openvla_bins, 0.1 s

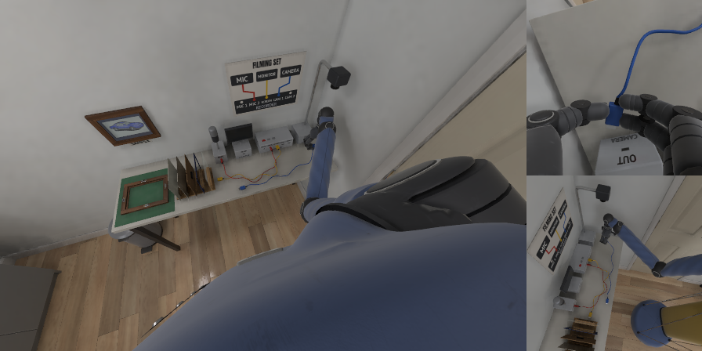R 332 -183 1149, 0 52 85, -100 1 0, 12, tips 0 -18 159, 15 15 159, -15 18 161. Base. Camera 931, 0 -55 -84

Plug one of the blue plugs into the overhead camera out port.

126 123 133 128 119 114 0 128 128 128 128 128 128 128 128 128 128 128 128
